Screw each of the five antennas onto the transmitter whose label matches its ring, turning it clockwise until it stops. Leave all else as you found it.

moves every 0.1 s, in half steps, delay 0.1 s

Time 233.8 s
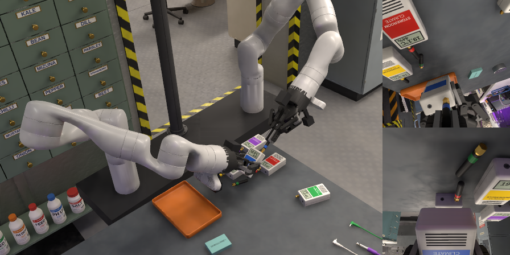C536 R523723497562558553435500576044e399651463 L540711508438558447537462415008e591626619

L500500498463534470500
L500500500462534468500
L500500500460534468500
L500502500461534470500
L502502500460536468500
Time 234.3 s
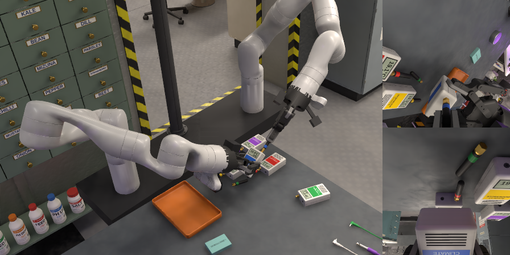C536 R523723497562558553436500576044e399651463 L539711508438557447493428431008e597630620

L502500500460536466500
L500500498460536466500
L500500500458538466500
L500500500456538466500
L502500500456538464500
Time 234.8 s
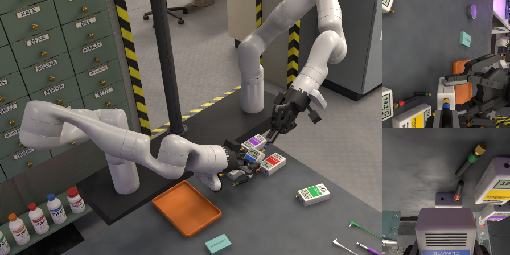C536 R523723497562558553436500576044e399651463 L540711508438557447447419474008e604634621

L500500500456540464500
L500500498456540464500e536530500
L500500500456540464500
L500500500454542464500
L500500500454542462500
